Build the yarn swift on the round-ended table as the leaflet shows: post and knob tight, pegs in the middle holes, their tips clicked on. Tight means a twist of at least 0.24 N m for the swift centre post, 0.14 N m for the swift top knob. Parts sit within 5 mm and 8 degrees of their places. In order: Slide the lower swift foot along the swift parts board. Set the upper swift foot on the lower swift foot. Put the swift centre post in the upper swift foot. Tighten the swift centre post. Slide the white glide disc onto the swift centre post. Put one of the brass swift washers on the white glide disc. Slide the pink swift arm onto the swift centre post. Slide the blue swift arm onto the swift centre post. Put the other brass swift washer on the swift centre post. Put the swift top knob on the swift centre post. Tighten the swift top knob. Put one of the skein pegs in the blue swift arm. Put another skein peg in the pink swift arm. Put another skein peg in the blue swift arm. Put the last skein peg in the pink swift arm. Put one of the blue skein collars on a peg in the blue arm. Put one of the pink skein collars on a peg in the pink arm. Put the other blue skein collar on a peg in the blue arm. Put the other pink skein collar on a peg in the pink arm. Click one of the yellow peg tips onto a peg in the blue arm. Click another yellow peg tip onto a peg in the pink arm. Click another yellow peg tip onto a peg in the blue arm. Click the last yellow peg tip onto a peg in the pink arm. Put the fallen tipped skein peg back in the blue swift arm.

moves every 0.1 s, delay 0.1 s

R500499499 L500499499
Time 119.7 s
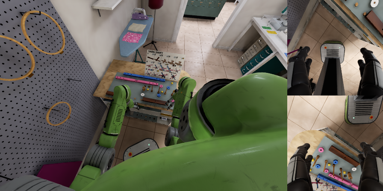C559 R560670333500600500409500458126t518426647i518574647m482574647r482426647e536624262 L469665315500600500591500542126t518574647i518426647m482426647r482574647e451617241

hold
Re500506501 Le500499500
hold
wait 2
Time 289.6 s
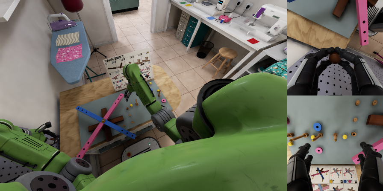C559 R480655344500600500410500456126t518427647i518574647m482574647r482426647e522615283 L369644261500600500574500433000t519505646i518492645m482487647r482512646e433609228

Rt500512500i500489500m500489500r500511500 L512499513500501500500
Rt500511500i500489500m500489500r500511500 L521501523500503500500
Rt500507499i500489499m500490499r500510499 L529506533500504500500
Rt500505500i500489500m500490500r500511500 L534510539500504500500
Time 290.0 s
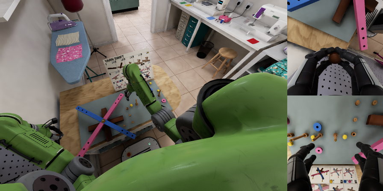C559 R480655344500600500410500456104t518441647i518560647m482561647r482439647e522615283 L377645270500600499572500430000t519505646i518492645m482487647r482512646e436610229

Rt500504500i500489500m500489500r500511500 L537512540501504500500e508510505
Rt500505500i500488500m500489500r500512500 L540512538501504500500t499495497i500507497m500511495r500488495e509507503
Rt500506500i500488500m500489500r500511500 L543513535501504500500i500508496m500513494r500487494e510505501
Rt500507500i500488500m500489500r500511500 L546513530501504499500t499494497i500509496e510505499
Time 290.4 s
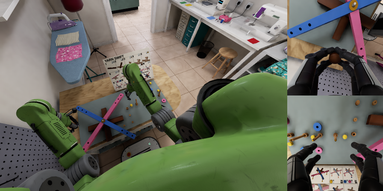C559 R480654344500600500410500456083t518447647i518546647m482548647r482453647e522615283 L393650286499600499567500426000t519505645i518492645m482488646r482512646e439613230

Rt500508500i500488500m500489500r500512500 L550513524501504499500e512505495
Rt500508500i500488500m500488500r500512500 L552512518501504500500r500487495e512506493
Rt500509500i500488500m500488500r500512500 L551513513501504500500e510508491
Rt500508500i500488500m500488500r500512500 L544512509501504499500
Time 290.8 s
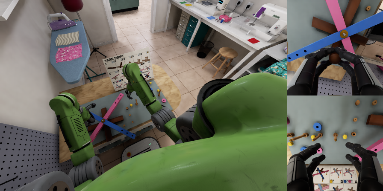C559 R480654344500600501410500456058t518458647i518532647m482534647r482467647e522615283 L414655295499600499563500422000t519505645i518492645m482488646r482512646e444615227

Rt500511500i500488500m500487500r500512500 L531511505501503499500
Rt500512500i500495500m500489500r500506500 L519508503
Rt500512500i500495500m500494500r500506500 L510505501t499496498i500507497m500511495r500489495
Rt500513500i500497500m500496500r500504500 L504502500t499497499i500505499m500509497r500491497
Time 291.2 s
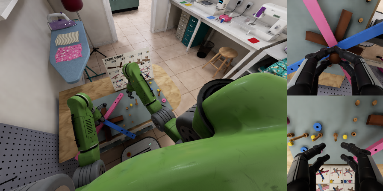C559 R480653344500600500410500456034t518472647i518522647m482521647r482478647e522614283 L423659297499600500561500421000t519505645i518492645m482488646r482512646e445617226

Rt500503499i500493498m500494498r500507498
Rt500502500i500498500m500499500r500502500 Li500505498
Rt500502500i500499500m500499500r500501500
Rt500507499i500495499m500495499r500505499
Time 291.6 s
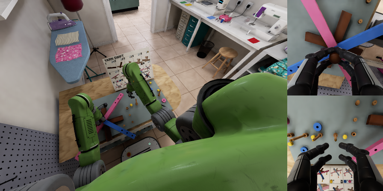C559 R480653344500600500410500456024t518478647i518518646m482518647r482482646e522614283 L423659297500600500561500421000t519505646i518492645m482488647r482513647e445618226

Rt500503500i500501500m500501500r500499500
hold
R500499499
hold
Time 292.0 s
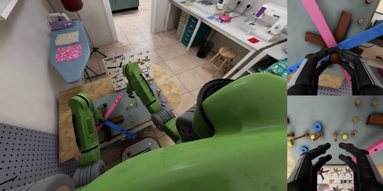C559 R480653344500600500410500456022t518481647i518519646m482518646r482481646e522614283 L423659297500600500561500421000t519505646i518492645m482488647r482513647e445618226

hold
R500500499
L500501499
L500502499
L500503499
L500504499
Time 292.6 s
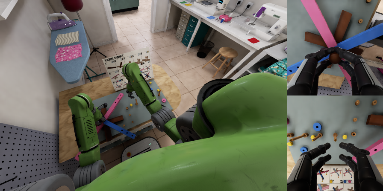C559 R479653344500600500410500456022t518481647i518519646m482519646r482481646e522614283 L423659297500600500561500421000t519505646i518492645m482488647r482513647e445618226

L500505499
L500504499
L500504499
L501504499500501500500
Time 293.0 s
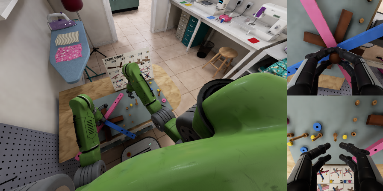C559 R479653344500600500410500456022t518481647i518519646m482519646r482481646e522614283 L423662296500600500561500421000t519505646i518492645m482488647r482513647e446619225

L501503499
Lt499496498i500506498m500510496r500489496
hold
Lt499495497i500507496m500511495r500488495
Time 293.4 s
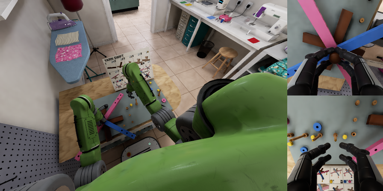C559 R479653344500600500410500456022t518481647i518519646m482519646r482481646e521614283 L423663296500600500560500420000t519505646i518492645m482488646r482512647e445620225

L500499499500502500500
L500499499500521500500i500508496m500512495
L500499499500543499500t499494497i500509496r500487494
L500499498500556499500m500513495
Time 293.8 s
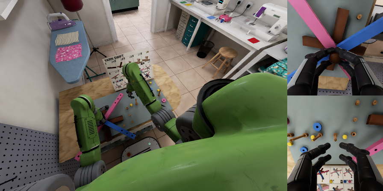C559 R479653344500600500410500456022t518481647i518519646m482519646r482481646e522614283 L423663296500600499534499406000t519505645i518492645m482488646r482512646e446618225

L500499498501558500500
L499499499501558500500e501488496
L499499499500559500500
R500499499 L499499499500559500500
